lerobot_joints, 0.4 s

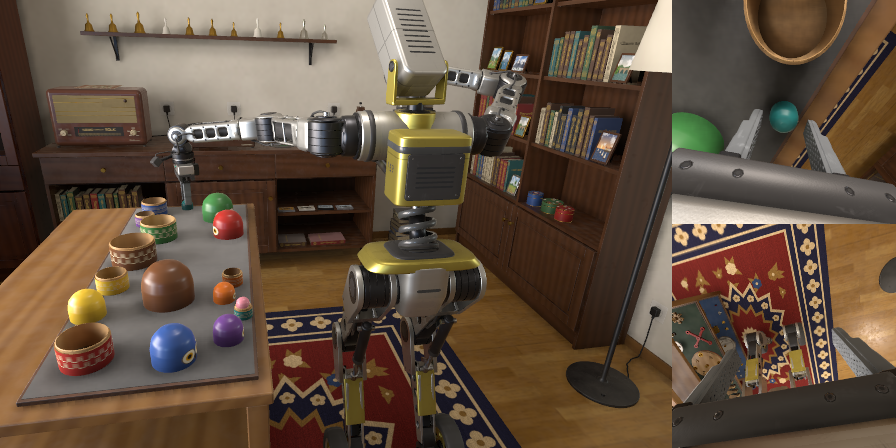R joints 114 38 -91 108 -67 98 -109, 383 -127 252, 0 0 -100, 0 -100 0, 110. L joints 86 21 97 55 -90 -83 29, 410 617 46, 0 0 -100, 97 26 0, 50. Torso joints 359. Camera -1054 415 519, 91 -19 -36, -19 -98 3
{"right_j1.pos": 114.5, "right_j2.pos": 38.3, "right_j3.pos": -90.7, "right_j4.pos": 108.1, "right_j5.pos": -67.1, "right_j6.pos": 97.6, "right_j7.pos": -108.7, "right_grip.pos": 100, "left_j1.pos": 85.6, "left_j2.pos": 20.5, "left_j3.pos": 97.2, "left_j4.pos": 54.9, "left_j5.pos": -89.8, "left_j6.pos": -83.1, "left_j7.pos": 29.0, "left_grip.pos": 46, "t1.pos": 359.3}

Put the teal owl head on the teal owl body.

{"right_j1.pos": 114.5, "right_j2.pos": 38.3, "right_j3.pos": -90.7, "right_j4.pos": 108.2, "right_j5.pos": -67.1, "right_j6.pos": 97.6, "right_j7.pos": -108.7, "right_grip.pos": 100, "left_j1.pos": 83.7, "left_j2.pos": 20.8, "left_j3.pos": 98.1, "left_j4.pos": 54.2, "left_j5.pos": -88.6, "left_j6.pos": -81.8, "left_j7.pos": 29.2, "left_grip.pos": 46, "t1.pos": 359.3}
